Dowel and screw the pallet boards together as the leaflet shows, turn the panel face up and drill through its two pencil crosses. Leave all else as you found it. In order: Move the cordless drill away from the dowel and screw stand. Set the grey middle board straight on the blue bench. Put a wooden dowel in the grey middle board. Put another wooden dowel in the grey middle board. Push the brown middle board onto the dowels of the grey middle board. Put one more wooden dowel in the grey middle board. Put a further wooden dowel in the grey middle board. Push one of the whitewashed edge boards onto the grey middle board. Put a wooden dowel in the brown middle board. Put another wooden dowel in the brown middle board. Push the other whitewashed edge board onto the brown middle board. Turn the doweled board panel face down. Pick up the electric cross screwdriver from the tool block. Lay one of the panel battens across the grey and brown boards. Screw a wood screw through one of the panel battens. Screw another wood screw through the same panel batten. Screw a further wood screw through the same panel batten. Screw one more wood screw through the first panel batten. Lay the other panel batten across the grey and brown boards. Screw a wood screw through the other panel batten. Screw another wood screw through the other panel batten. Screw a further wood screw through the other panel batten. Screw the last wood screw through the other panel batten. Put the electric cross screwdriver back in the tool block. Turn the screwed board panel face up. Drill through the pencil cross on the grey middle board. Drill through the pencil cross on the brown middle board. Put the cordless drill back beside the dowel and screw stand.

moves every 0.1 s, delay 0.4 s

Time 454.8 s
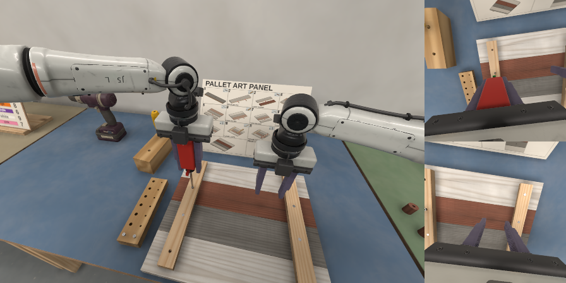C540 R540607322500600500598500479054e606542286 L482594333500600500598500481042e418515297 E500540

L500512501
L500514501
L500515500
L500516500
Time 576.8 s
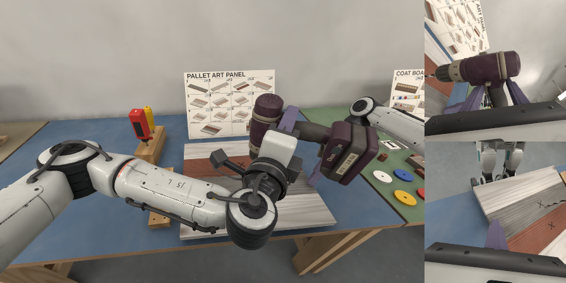C540 R580616336459587471415476548000e609551281 L544554336550500587502400499059e439555300 E500540

hold
hold
hold
hold
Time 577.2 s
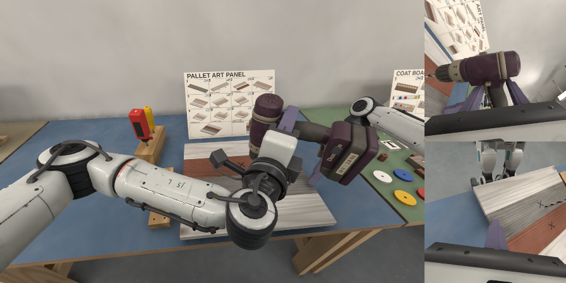C540 R580616336459587471415476548000e609551281 L544554336550500587502400499059e439555300 E500540

hold
hold
hold
hold
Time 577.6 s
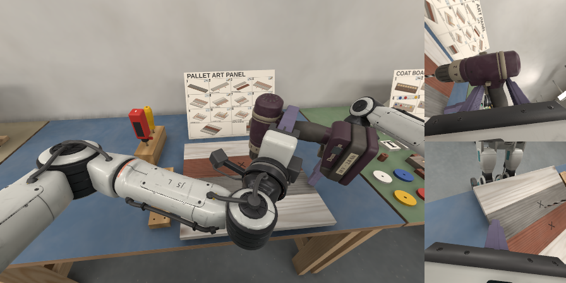C540 R580616336459587471415476548000e609551281 L544554336550500587502400499059e439555300 E500540

hold
hold
hold
hold
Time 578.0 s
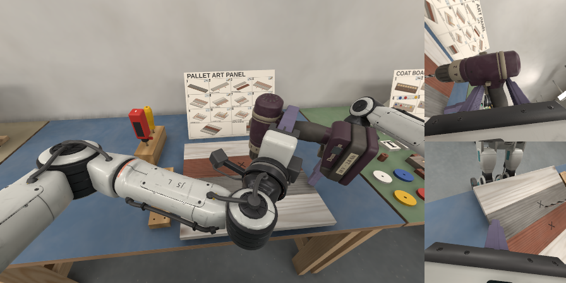C540 R580616336459587471415476548000e609551281 L544554336550500587502400499059e439555300 E500540

hold
hold
hold
hold
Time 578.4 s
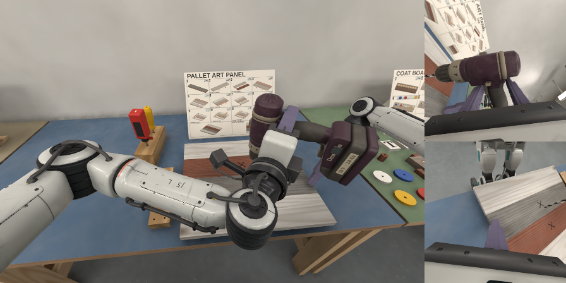C540 R580616336459587471415476548000e609551281 L544554336550500587502400499059e439555300 E500540

hold
hold
hold
hold
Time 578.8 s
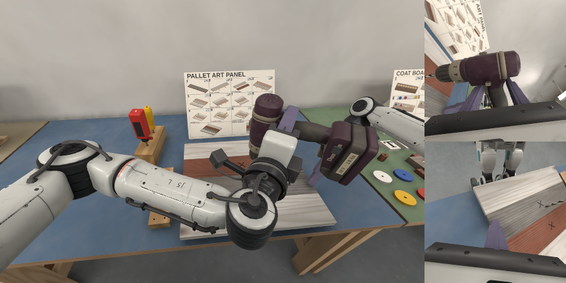C540 R580616336459587471415476548000e609551281 L544554336550500587502400499059e439555300 E500540

hold
hold
hold
hold
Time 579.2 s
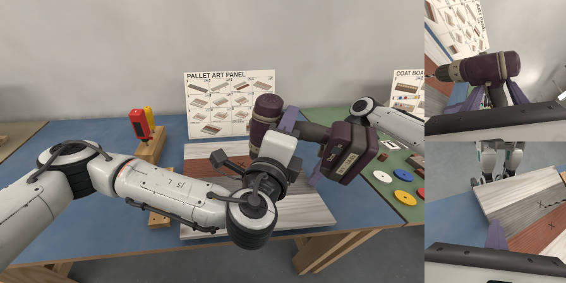C540 R580616336459587471415476548000e609551281 L544554336550500587502400499059e439555300 E500540

hold
hold
hold
hold
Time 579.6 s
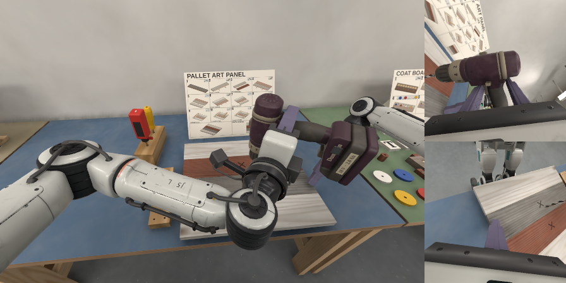C540 R580616336459587471415476548000e609551281 L544554336550500587502400499059e439555300 E500540

hold
hold
hold
hold
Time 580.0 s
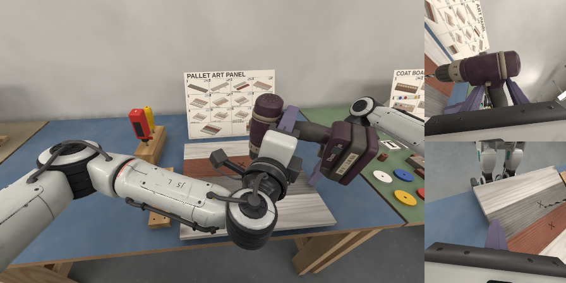C540 R580616336459587471415476548000e609551281 L544554336550500587502400499059e439555300 E500540

hold
hold
hold
hold
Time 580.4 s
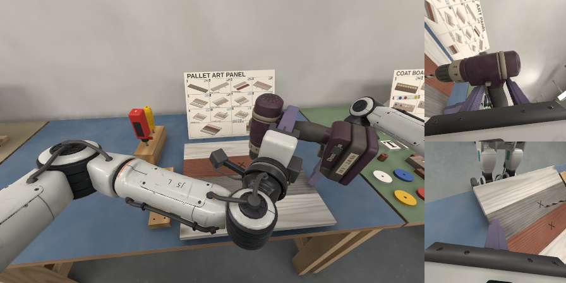C540 R580616336459587471415476548000e609551281 L544554336550500587502400499059e439555300 E500540

hold
hold
hold
hold
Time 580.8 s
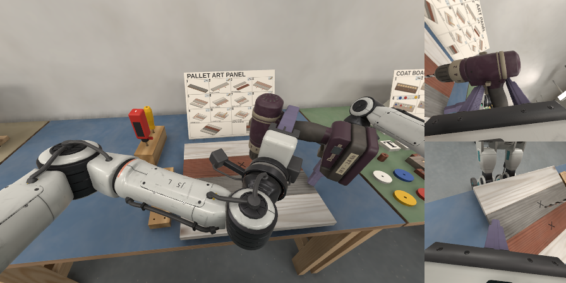C540 R580616336459587471415476548000e609551281 L544554336550500587502400499059e439555300 E500540

hold
hold
hold
hold
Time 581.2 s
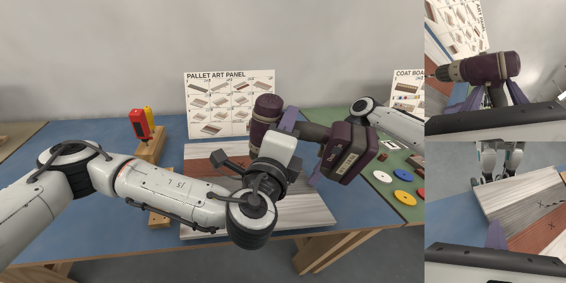C540 R580616336459587471415476548000e609551281 L544554336550500587502400499059e439555300 E500540

hold
hold
hold
hold
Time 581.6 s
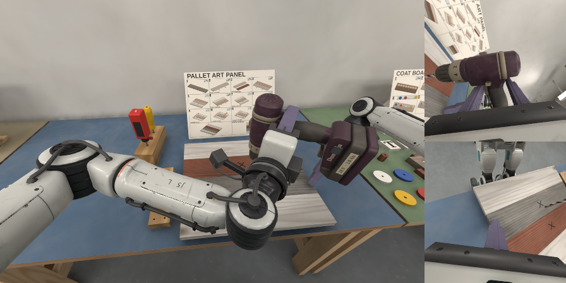C540 R580616336459587471415476548000e609551281 L544554336550500587502400499059e439555300 E500540

hold
hold
hold
hold
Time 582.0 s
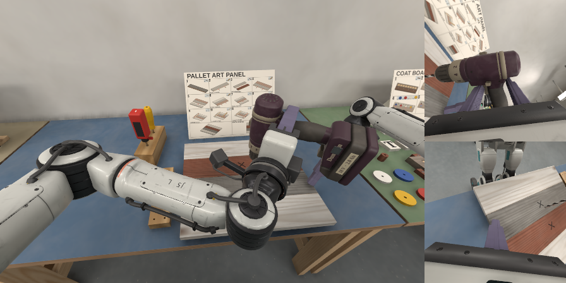C540 R580616336459587471415476548000e609551281 L544554336550500587502400499059e439555300 E500540

hold
hold
hold
hold
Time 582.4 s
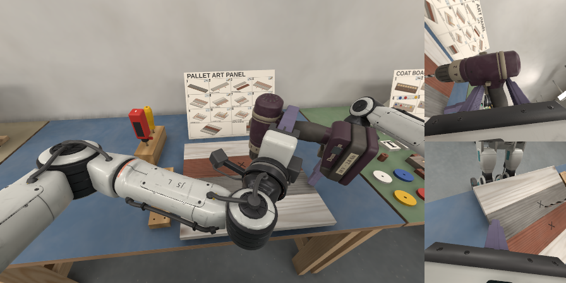C540 R580616336459587471415476548000e609551281 L544554336550500587502400499059e439555300 E500540

hold
hold
hold
hold
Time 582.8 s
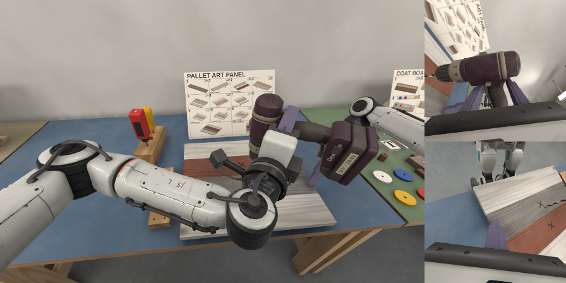C540 R580616336459587471415476548000e609551281 L544554336550500587502400499059e439555300 E500540

hold
hold
hold
hold
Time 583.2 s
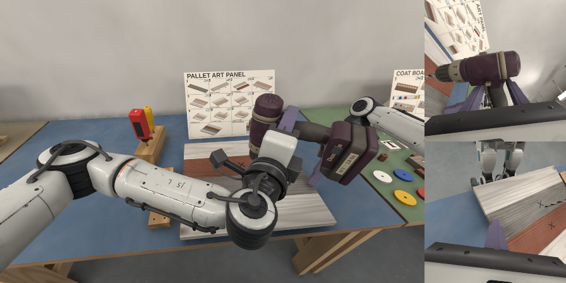C540 R580616336459587471415476548000e609551281 L544554336550500587502400499059e439555300 E500540

hold
hold
hold
hold
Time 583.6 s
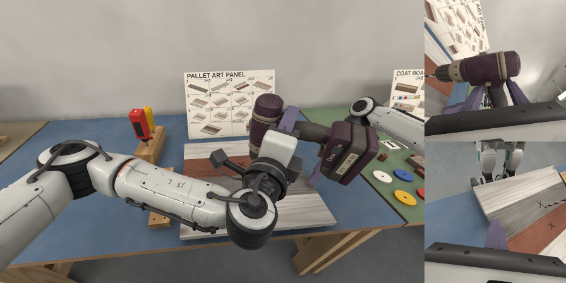C540 R580616336459587471415476548000e609551281 L544554336550500587502400499059e439555300 E500540

hold
hold
hold
hold
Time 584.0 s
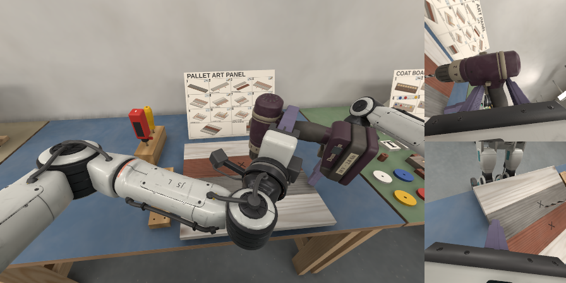C540 R580616336459587471415476548000e609551281 L544554336550500587502400499059e439555300 E500540

hold
hold
hold
hold
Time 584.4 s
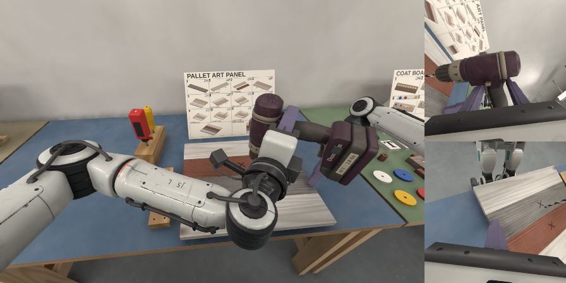C540 R580616336459587471415476548000e609551281 L544554336550500587502400499059e439555300 E500540

hold
hold
hold
hold
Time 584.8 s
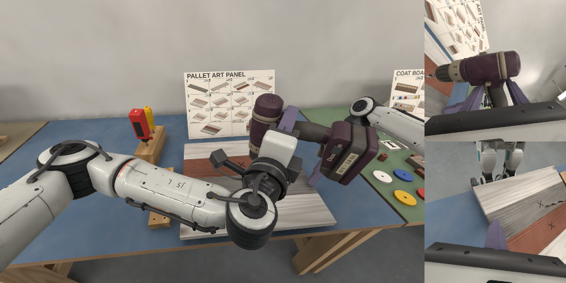C540 R580616336459587471415476548000e609551281 L544554336550500587502400499059e439555300 E500540

hold
hold
hold
hold
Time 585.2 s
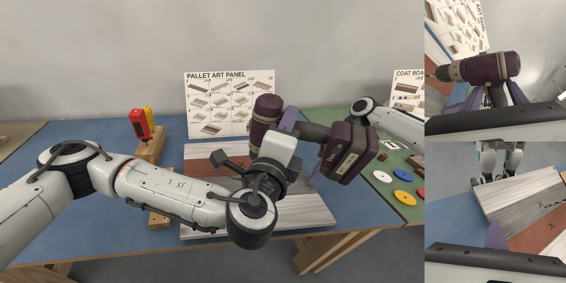C540 R580616336459587471415476548000e609551281 L544554336550500587502400499059e439555300 E500540

hold
hold
hold
hold
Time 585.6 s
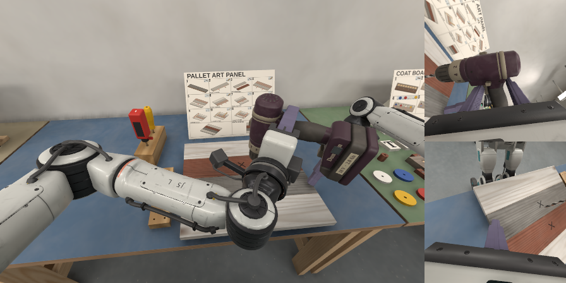C540 R580616336459587471415476548000e609551281 L544554336550500587502400499059e439555300 E500540

hold
hold
hold
hold
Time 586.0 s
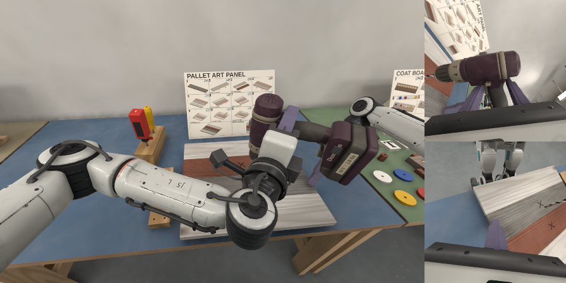C540 R580616336459587471415476548000e609551281 L544554336550500587502400499059e439555300 E500540

hold
hold
hold
hold
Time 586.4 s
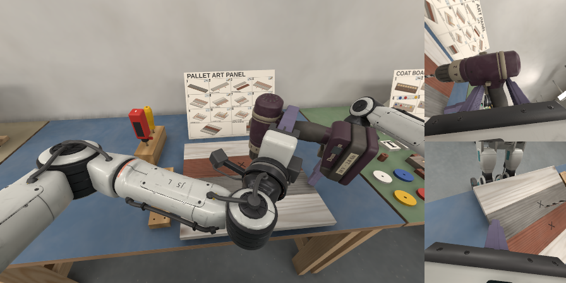C540 R580616336459587471415476548000e609551281 L544554336550500587502400499059e439555300 E500540

hold
hold
hold
hold
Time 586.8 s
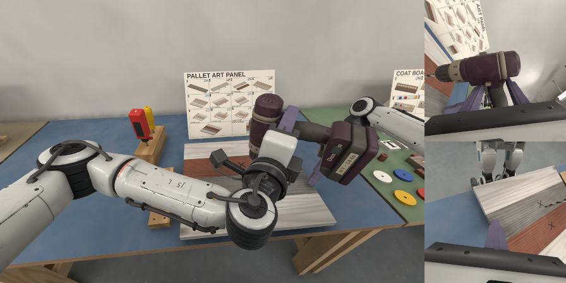C540 R580616336459587471415476548000e609551281 L544554336550500587502400499059e439555300 E500540

hold
hold
hold
hold
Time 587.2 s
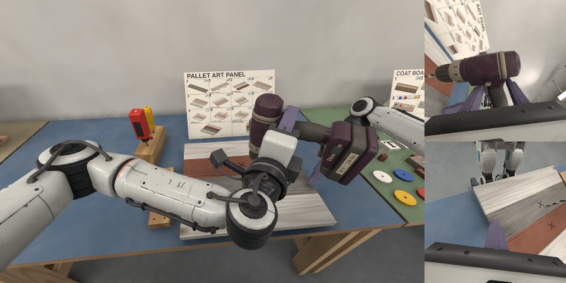C540 R580616336459587471415476548000e609551281 L544554336550500587502400499059e439555300 E500540

hold
hold
hold
hold
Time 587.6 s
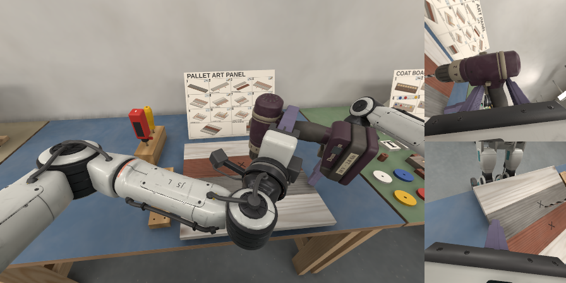C540 R580616336459587471415476548000e609551281 L544554336550500587502400499059e439555300 E500540

hold
hold
hold
hold
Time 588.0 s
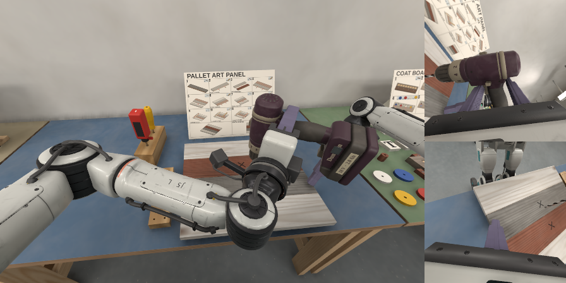C540 R580616336459587471415476548000e609551281 L544554336550500587502400499059e439555300 E500540

hold
hold
hold
hold
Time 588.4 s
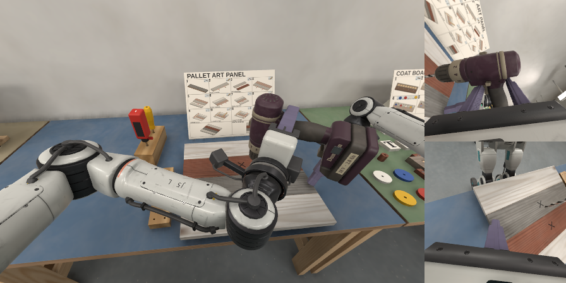C540 R580616336459587471415476548000e609551281 L544554336550500587502400499059e439555300 E500540

hold
hold
hold
hold
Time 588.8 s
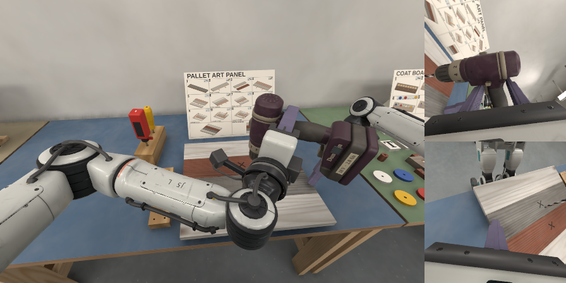C540 R580616336459587471415476548000e609551281 L544554336550500587502400499059e439555300 E500540

hold
L499496499499500499500
L499497498
L499497498498500499500
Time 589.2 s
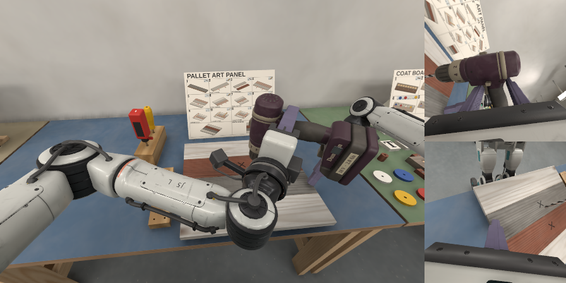C540 R580616336459587471415476548000e609551281 L544554336550500587502400499059e439555300 E500540

L499498499498500500500
L499497499498500500500
L499497499498500499500
L500496498
